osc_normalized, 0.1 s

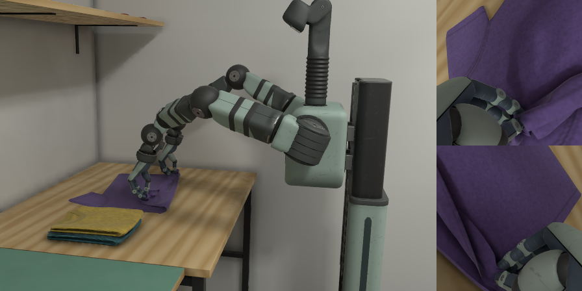R 578 -287 22, -41 -7 -91, 89 16 -42, 0, tips 8 36 102, 14 47 105, 4 50 105, -10 43 102. L 580 15 30, -37 -7 -93, -91 -16 38, 0, tips 15 -41 101, 22 -48 105, 4 -46 104, -10 -42 102. Base. Camera 67 1416 497, 19 -96 -20, -98 -20 2

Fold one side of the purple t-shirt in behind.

[-0.008, 0.001, 0.012, -0.009, -0.007, 0.000, 1.00, 0.000, 0.000, 0.000, 0.000, 0.000, 0.000, 0.000, 0.000, 0.000, 0.000, 0.000, 0.000, -0.007, 0.001, 0.037, -0.002, -0.018, 0.000, 1.00, 0.000, 0.000, 0.000, 0.000, 0.000, 0.000, 0.000, 0.000, 0.000, 0.000, 0.000, 0.000, 0.000, 0.000, 0.000]
